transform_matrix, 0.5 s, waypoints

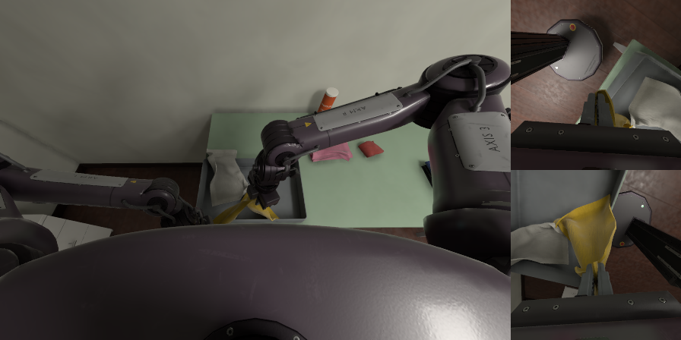R 298 -6 297, -7 16 -99, -91 -42 0, 5. L 207 167 209, -2 -13 -99, 90 42 -7, 3. Base. Head 0 62. Camera 120 2 853, 47 0 -88, 0 -100 0
right matrix: 0.417 -0.906 -0.073 0.298 -0.893 -0.423 0.155 -0.006 -0.172 0.001 -0.985 0.297; gripper: 0.005
left matrix: -0.428 0.903 -0.018 0.207 0.897 0.423 -0.127 0.167 -0.108 -0.070 -0.992 0.209; gripper: 0.003
base: 0.000 0.000 0.000
head: 0.001 1.082

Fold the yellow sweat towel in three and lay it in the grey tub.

right matrix: 0.409 -0.910 -0.069 0.310 -0.896 -0.415 0.157 -0.025 -0.171 -0.002 -0.985 0.321; gripper: 0.001
left matrix: -0.430 0.903 -0.019 0.233 0.897 0.424 -0.127 0.156 -0.107 -0.071 -0.992 0.240; gripper: 0.000
